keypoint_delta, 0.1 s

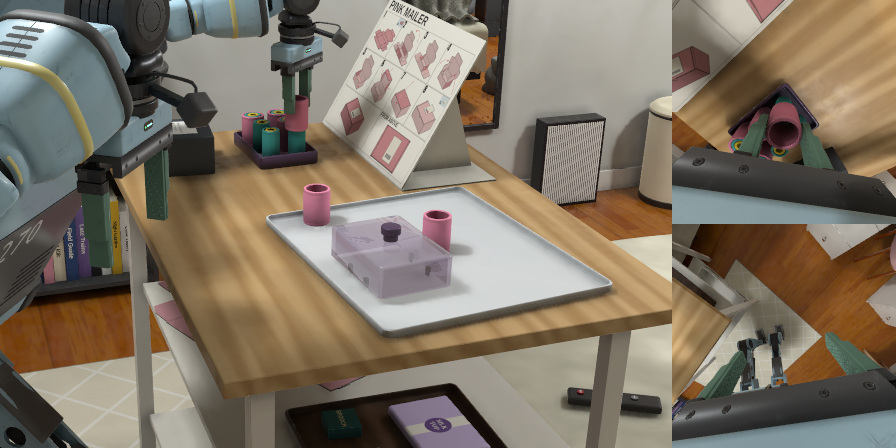R -188 410 960, 0 100 0, -28 0 -96, 110. L -62 584 1987, 1 100 0, -50 1 -87, 43. Base. Camera 698, 1 38 92, 100 -2 0

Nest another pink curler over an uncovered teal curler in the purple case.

R500500500 L500522500502500504498500496 B500500500
